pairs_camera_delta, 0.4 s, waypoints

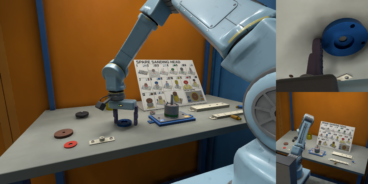R -84 115 570, 1 98 18, 96 4 -27, 72. Camera 229, -1 -98 -18

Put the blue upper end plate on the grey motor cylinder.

position x=+0 y=+0 z=+0 rotation rx=+0.4 ry=+0.0 rz=-0.2 grip=-53
